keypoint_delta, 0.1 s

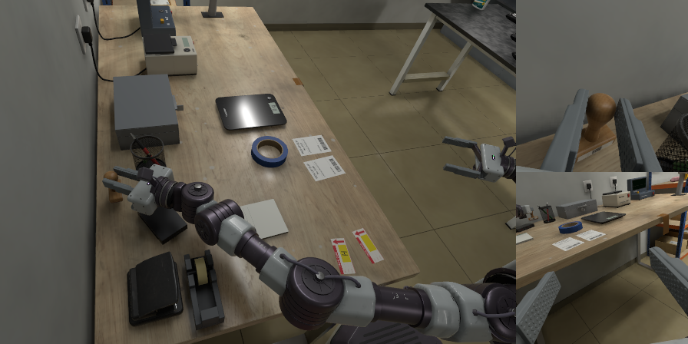R 670 610 663, -95 10 31, 30 -10 95, 104. L -268 607 467, -94 10 32, 32 0 95, 30. Camera 701, 10 76 65, 99 -13 0

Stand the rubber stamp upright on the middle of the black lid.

R500500499500500501500499501 L538486486488500467508500523
